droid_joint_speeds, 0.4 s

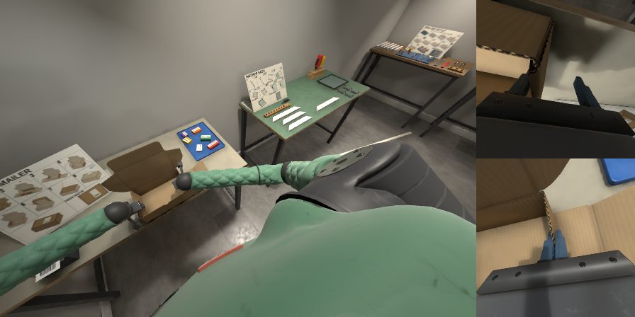R joints 24 32 -60 108 1 -73 65, 692 -77 38, 64 0 -77, -1 -100 -1, 2. L joints 60 48 -102 112 27 -61 -96, 666 199 41, 45 -1 -89, 2 100 0, 75. Torso joints 932. Base. Camera 120 -44 844, 49 -38 -79, -60 -80 0

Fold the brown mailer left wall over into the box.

[0.00, 0.00, 0.00, 0.01, 0.00, 0.00, 0.00, 1.00, -0.02, -0.09, 0.02, 0.00, -0.03, -0.09, 0.06, 0.92, 0.000, 0.000, 0.000, 0.000]
